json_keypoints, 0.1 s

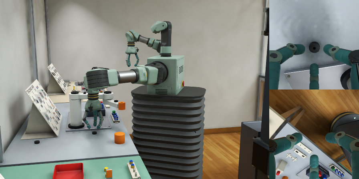R 422 -518 298, 0 1 -100, -69 72 1, 49, tips 0 -33 147, 28 16 146, -28 16 147. L 359 307 38, -1 0 -100, 68 73 0, 40, tips 0 28 147, 24 -14 147, -24 -14 147. Base. Camera -337 1688 522, 31 -93 -18, -95 -31 -1
{"right": {"points": [421.9, -519.0, 417.7, 445.8, -542.9, 297.5, 397.7, -493.1, 297.9], "thumb": [0.0, -32.9, 146.7], "index": [28.1, 15.9, 146.1], "middle": [-28.3, 16.5, 146.9]}, "left": {"points": [360.4, 306.1, 158.3, 379.8, 328.3, 38.2, 338.9, 284.9, 38.4], "thumb": [0.0, 28.1, 146.7], "index": [23.8, -13.7, 147.0], "middle": [-24.3, -13.7, 146.8]}, "base": [0.0, 0.0, 0.000]}

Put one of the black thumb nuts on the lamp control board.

{"right": {"points": [421.7, -519.0, 418.1, 445.6, -542.8, 297.9, 397.8, -493.2, 298.3], "thumb": [0.0, -32.3, 146.9], "index": [28.2, 15.9, 146.1], "middle": [-27.7, 15.9, 146.8]}, "left": {"points": [360.2, 305.7, 145.7, 380.2, 327.7, 25.7, 339.4, 284.4, 25.7], "thumb": [0.0, 27.7, 146.7], "index": [23.6, -13.5, 147.0], "middle": [-24.0, -14.3, 147.1]}, "base": [-0.1, 0.0, 0.000]}
